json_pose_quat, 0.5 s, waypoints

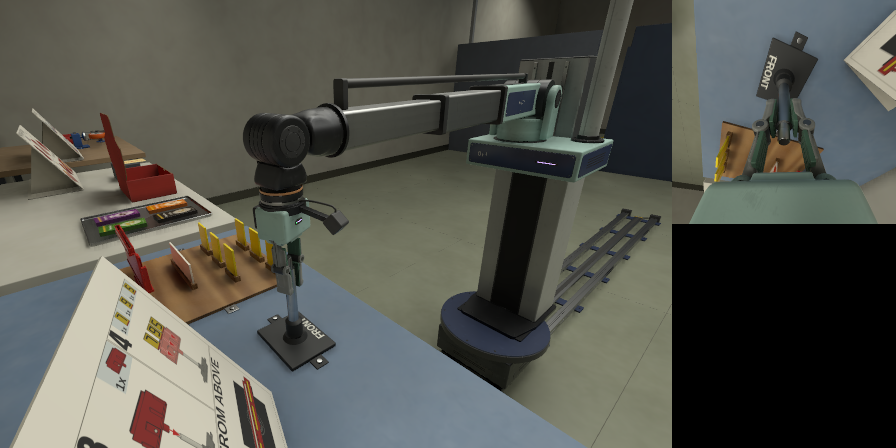R 1043 108 115, 0 0 -100, 91 41 0, 17. Camera 1286 540 419, -57 -72 -39, -78 63 -3
{"arm": {"position": [1.043, 0.108, 0.115], "rotation": [0.001, -0.545, -0.839, 0.000], "gripper": 0.017}}

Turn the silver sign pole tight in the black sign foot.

{"arm": {"rotation": [0.001, -0.930, -0.368, -0.001], "gripper": 0.000}}
